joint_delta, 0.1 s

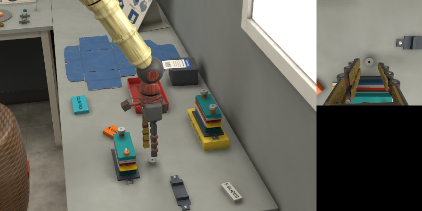R joints -1 26 39 85 -1 30 -1, 600 11 70, 0 -1 -100, 5 -100 1, 44. Torso joints 292. Base. Camera 361 -1373 1059, 16 84 -51, 98 -19 -1

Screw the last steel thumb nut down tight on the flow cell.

R499503502498498493502500 B500500500
